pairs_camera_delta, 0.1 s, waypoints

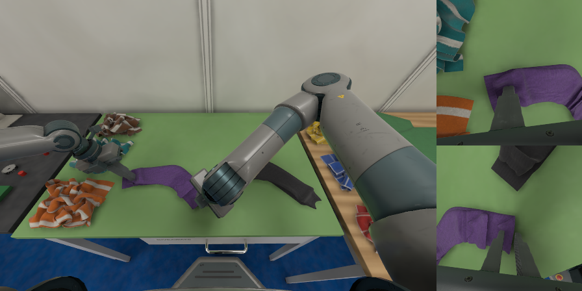R -56 187 563, -26 41 87, 64 75 -17, 21. L -341 121 633, 30 57 77, 92 -38 -8, 0. Base. Head 0 48. Camera 1371, 0 -67 -75

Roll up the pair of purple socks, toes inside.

R: position x=+8 y=+6 z=-4 rotation rx=-6.6 ry=+4.5 rz=-4.0 grip=+13 | L: position x=+0 y=+2 z=+2 rotation rx=-0.1 ry=+0.0 rz=+0.0 | base forward=-1 left=-1 turn_left=+0.0 | head pan=+0.2 tilt=+0.0
